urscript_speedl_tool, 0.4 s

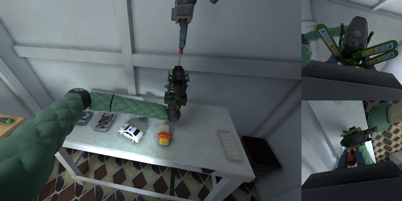R 124 132 510, 6 100 -2, -31 0 -95, 22. L 124 295 488, 0 -100 1, -99 1 15, 57. Base. Head 9 39. Camera 689, 0 64 77, 100 0 0

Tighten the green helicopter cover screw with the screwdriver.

speedl(in_tool([-0.002, 0.009, -0.001, 0.01, 0.01, 1.34]), a=5) # right
rq_move(255) # right
speedl(in_tool([0.000, 0.001, 0.000, 0.00, 0.00, 0.00]), a=5) # left
rq_move(146) # left
set_base([0.000, 0.000, 0.000])
set_head([0.00, 0.00])
